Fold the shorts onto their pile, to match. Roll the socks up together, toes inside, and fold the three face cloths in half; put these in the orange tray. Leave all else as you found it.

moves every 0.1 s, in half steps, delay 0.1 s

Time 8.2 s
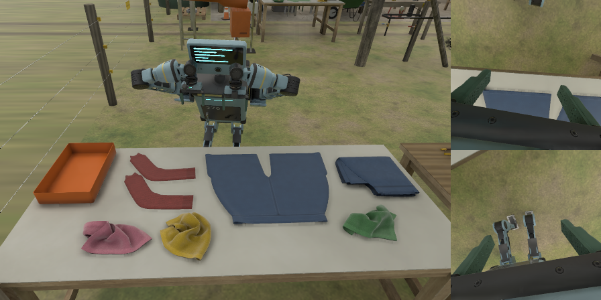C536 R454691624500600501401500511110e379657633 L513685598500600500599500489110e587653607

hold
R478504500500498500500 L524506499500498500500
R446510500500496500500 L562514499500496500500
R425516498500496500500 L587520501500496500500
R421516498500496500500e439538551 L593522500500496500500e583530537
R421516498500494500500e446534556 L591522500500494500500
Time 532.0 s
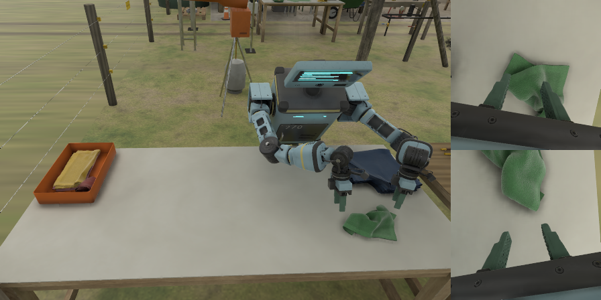C536 R617715448510596475496475403050e554687508 L675715453492598482462480410050e714691526

R496500504502500496500 L498502496502494502497
R483492515507498486500 L493502486506484506500
R471488525509496478497 L489502478508474510500
R467486527509494474500 L487500473509470512500
R469486529511494474500 L489500472509470512495
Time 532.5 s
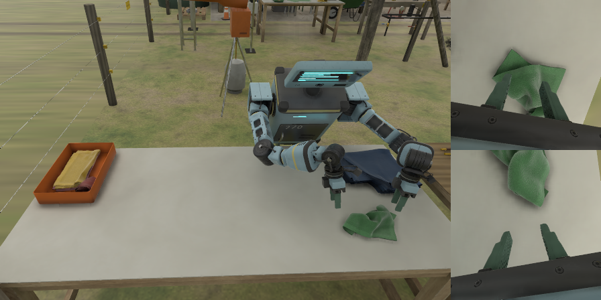C536 R612713452522595479496480402047e548691508 L674716450489598485476483404047e711690524

R469484529511494474500 L489500474508472512500
R469484531511494474500 L489502474508472512497
R467484531511494474500 L489500474509470512500
R467484529511494474500 L489500472509470512500
R469484527511494474500 L487500471508472512500
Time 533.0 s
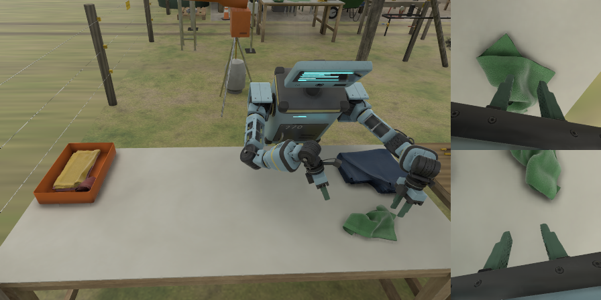C536 R604709460546588490497491400047e533700511 L670715442481598490506491401039e702687519

R471484529511494474497 L487500473508472512495
R469482529511494476500 L489500474508470512500
R467482527509496476500 L487508471508470512500
R467482525505498476500 L483522469502470510500
R465484523501498476500 L479538469498470506500
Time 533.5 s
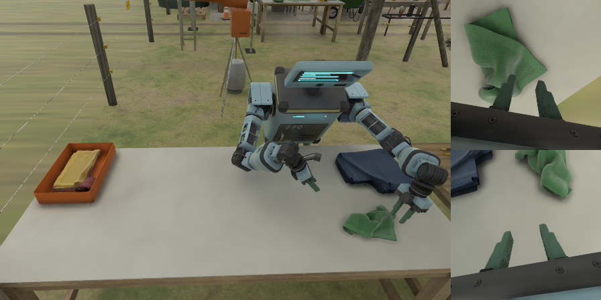C536 R594703468567574500500500400044e522709518 L666718434472595489536501407034e691682514

R465484521501498478500 L479544469496470506500
R471488517501500482500 L483536475496474506500
R486494509500500490500 L493518486498486502500
L498504496
hold
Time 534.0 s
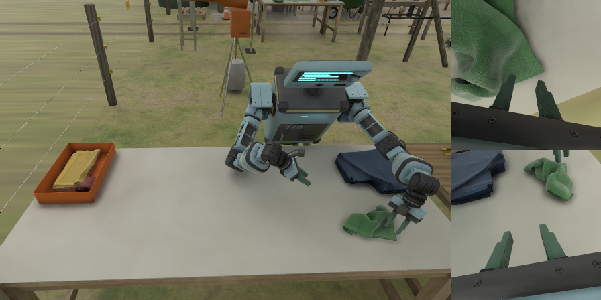C536 R588700471576564501501500400044e516714522 L663725428471594482553500415034e688685514

hold
L500518500
L500534500
L500542502
L500536500
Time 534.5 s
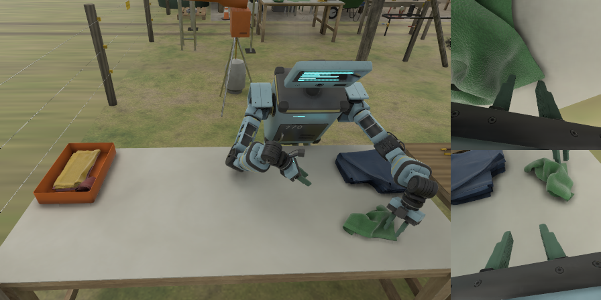C536 R588700471576565501501500400044e516714522 L663730429471594483552500415034e688687514

L500522500
L500508500
hold
hold
L500508500500500500492
hold
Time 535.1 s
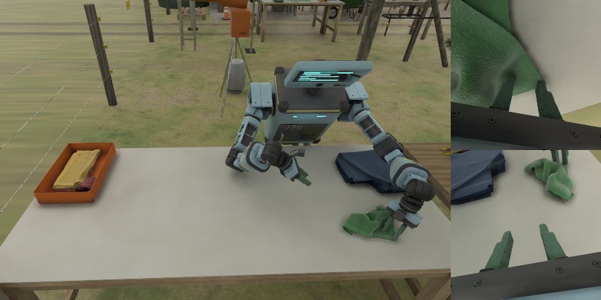C536 R588700471576565501501500400044e516714522 L662733429471594482552500415034e688689515

L502508500
hold
L502508500502500500493
hold
hold
hold
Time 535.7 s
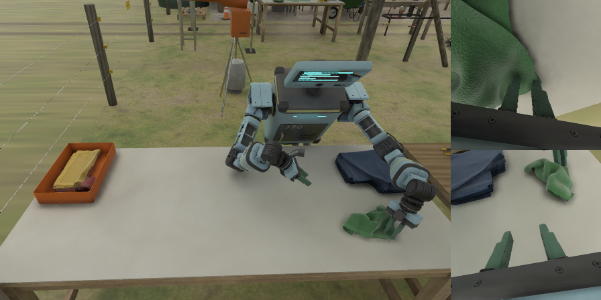C536 R588700471576565501501500400044e516714522 L662733429470594483552501415020e688689515

L502508500500498498493
hold
hold
hold
L502510500500500500495
hold
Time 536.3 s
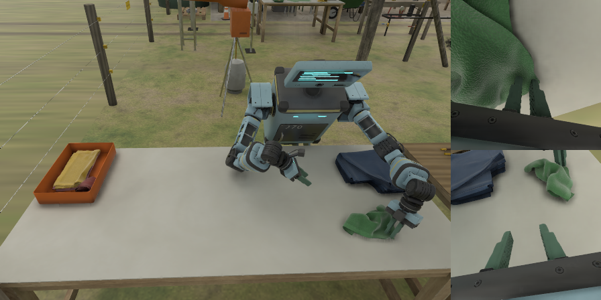C536 R588700471576565501501500400044e516714522 L662733429471594482553500415013e688690515

hold
hold
L502510500502500498495
hold
hold
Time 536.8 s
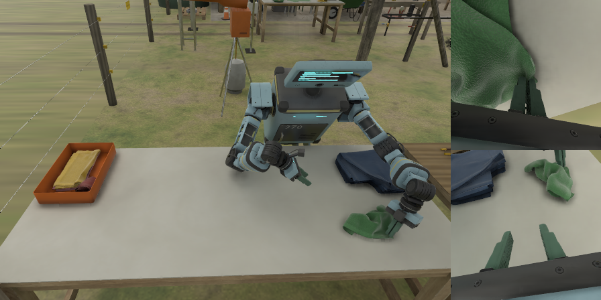C536 R588700471576565501501500400044e516714522 L662733429471594482552500415004e688689515

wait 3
R500496500 L500504500
R500482500e496480502 L500490500500500500500e494488502
R500464498e494460504 L502472500e486470503
R500452500498500500500e494448502 L500452498e482454501
R500450502e496450500 L498446500e484454501
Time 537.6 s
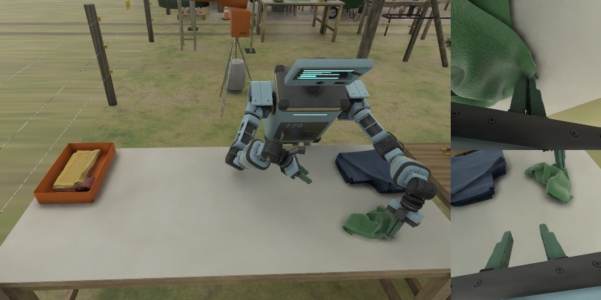C536 R588696471576565501501500400044e516709522 L663729428471594482552500415004e687686515

R500454500e500454500 L500452500e488456502
R500460498e500458502 L500460500e488456502
R500468500e500464506 L500466498e488458504
R500470500e500466506 L502468498e488458504
R500468500e500464506 L500468500e486458503
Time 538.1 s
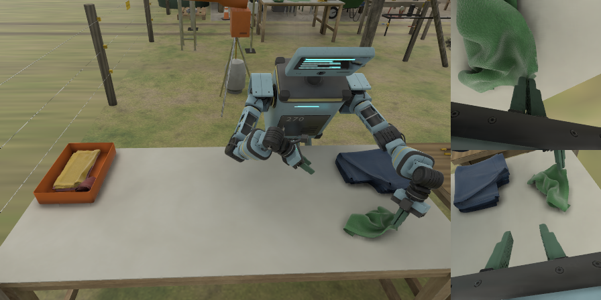C536 R588684471576565500501499400044e515697522 L663717428471594482552500415004e683673515

R500470500e500464508 L500470500e484452503
R500472500e500464510 L500474500e480444503
R500482500502500500500e499468514 L500484500e468420501
R500498500e500484510 L500498502e470434499
L500504502
